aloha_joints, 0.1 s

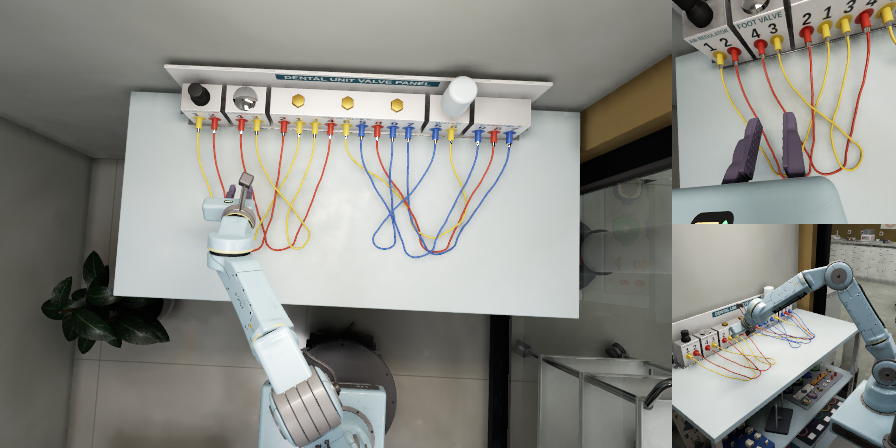R joints -16 29 17 96 124 -34 88, 652 242 172, 70 1 -71, 1 -100 -1, 25. Torso joints 538. Base. Camera 494 35 1264, 9 1 -100, 5 -100 0
[-0.273, 0.503, 0.299, 1.672, 2.156, -0.595, 1.532, 0.35, 0.538, 0.000, 0.000, 0.000]

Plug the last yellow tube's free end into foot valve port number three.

done
